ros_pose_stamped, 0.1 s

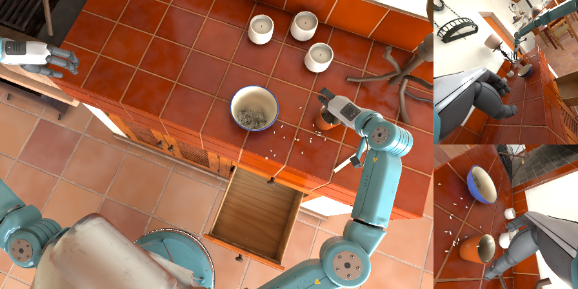R 731 -342 1009, 42 -7 -90, 38 92 11, 96, tips 15 -13 123, 21 104 125, 4 106 126. L 519 341 1133, 19 -32 -93, -46 81 -37, 34, tips 15 -22 124, 21 -71 125, 4 -72 125. Camera 305 -156 1857, 24 10 -97, 37 -93 -1
right_pose: {position: {x: 0.7308, y: -0.3417, z: 1.0094}, orientation: {x: 0.203, y: 0.954, z: 0.011, w: 0.218}}
right_gripper: {position: 0.0960}
right_thumb: {thumb_x: 0.0154, thumb_y: -0.0127, thumb_z: 0.1229}
right_index: {index_x: 0.0209, index_y: 0.1040, index_z: 0.1248}
right_middle: {middle_x: 0.0038, middle_y: 0.1064, middle_z: 0.1255}
left_pose: {position: {x: 0.5193, y: 0.3412, z: 1.1330}, orientation: {x: -0.252, y: 0.949, z: -0.182, w: 0.050}}
left_gripper: {position: 0.0339}
left_thumb: {thumb_x: 0.0148, thumb_y: -0.0224, thumb_z: 0.1243}
left_index: {index_x: 0.0212, index_y: -0.0709, index_z: 0.1253}
left_middle: {middle_x: 0.0040, middle_y: -0.0717, middle_z: 0.1248}

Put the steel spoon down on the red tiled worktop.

right_pose: {position: {x: 0.7321, y: -0.3422, z: 1.0014}, orientation: {x: 0.203, y: 0.954, z: 0.011, w: 0.218}}
right_thumb: {thumb_x: 0.0157, thumb_y: -0.0122, thumb_z: 0.1225}
right_index: {index_x: 0.0211, index_y: 0.1063, index_z: 0.1239}
right_middle: {middle_x: 0.0037, middle_y: 0.1066, middle_z: 0.1255}
left_gripper: {position: 0.0340}
left_thumb: {thumb_x: 0.0150, thumb_y: -0.0228, thumb_z: 0.1243}
left_index: {index_x: 0.0212, index_y: -0.0710, index_z: 0.1253}
left_middle: {middle_x: 0.0040, middle_y: -0.0724, middle_z: 0.1248}
